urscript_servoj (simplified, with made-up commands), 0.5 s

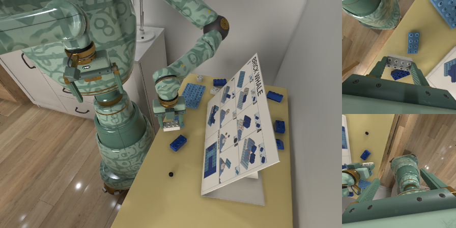R joints 93 6 -96 117 -126 102 -100, 283 35 272, 0 0 -100, 0 -100 0, 110. L joints 20 51 -57 121 71 -101 80, 289 235 57, 1 0 -100, 17 99 0, 63. Torso joints 399. Base. Camera 766 149 646, -66 13 -74, 26 96 -7
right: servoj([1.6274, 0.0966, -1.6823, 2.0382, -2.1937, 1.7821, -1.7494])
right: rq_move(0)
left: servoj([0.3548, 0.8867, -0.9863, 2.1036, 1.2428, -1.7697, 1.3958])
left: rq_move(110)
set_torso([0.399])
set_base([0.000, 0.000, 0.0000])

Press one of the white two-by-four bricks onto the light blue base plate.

left: servoj([0.0628, 1.3121, -1.0229, 2.3060, 0.9391, -1.2991, 0.9472])
left: rq_move(133)
set_base([0.000, 0.000, -0.0003])
